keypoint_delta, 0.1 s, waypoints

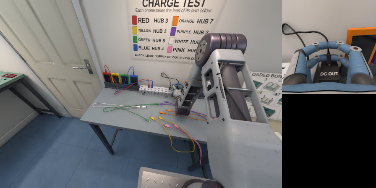R 308 469 629, 17 -6 98, 99 3 -17, 0, tips 18 -8 132, 18 4 132, -18 9 129, -18 -11 130. Base. Head 9 42. Camera 1415, 0 67 74, 100 0 0

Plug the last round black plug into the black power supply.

R501499506500501501500501501t500519484i500472476m500477484r500524483 B500500500 E500500
